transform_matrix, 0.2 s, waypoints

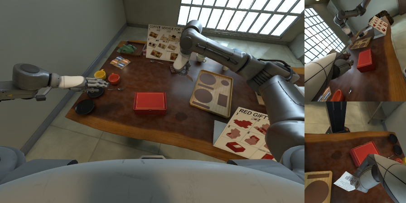R 629 -200 288, 28 -49 -82, -41 72 -57, 0, tips 18 44 133, 19 53 135, 7 48 68, -12 47 60. L 475 334 273, 7 -15 -99, -42 89 -17, 38, tips 29 -100 106, 29 -151 109, 5 -158 118, -19 -143 118. Base. Head 0 57. Camera 125 2 754, 54 0 -84, 0 -100 0
right matrix: -0.869 -0.409 0.278 0.629 -0.494 0.715 -0.494 -0.200 0.003 -0.567 -0.824 0.288; gripper: 0.000; thumb: 0.018 0.044 0.133; index: 0.019 0.053 0.135; middle: 0.007 0.048 0.068; ring: -0.012 0.047 0.060
left matrix: -0.903 -0.423 0.070 0.475 -0.429 0.891 -0.151 0.334 0.002 -0.166 -0.986 0.273; gripper: 0.038; thumb: 0.029 -0.100 0.106; index: 0.029 -0.151 0.109; middle: 0.005 -0.158 0.118; ring: -0.019 -0.143 0.118
base: 0.000 0.000 0.000
head: 0.000 0.998

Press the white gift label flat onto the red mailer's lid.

right matrix: -0.869 -0.409 0.278 0.629 -0.494 0.715 -0.494 -0.201 0.004 -0.567 -0.824 0.288; thumb: 0.025 0.076 0.114; index: 0.024 0.028 0.120
left matrix: -0.903 -0.424 0.070 0.474 -0.429 0.891 -0.150 0.334 0.001 -0.166 -0.986 0.273; gripper: 0.037; thumb: 0.029 -0.099 0.106; index: 0.026 -0.145 0.115; middle: 0.004 -0.154 0.121; ring: -0.019 -0.151 0.112
head: 0.002 0.997
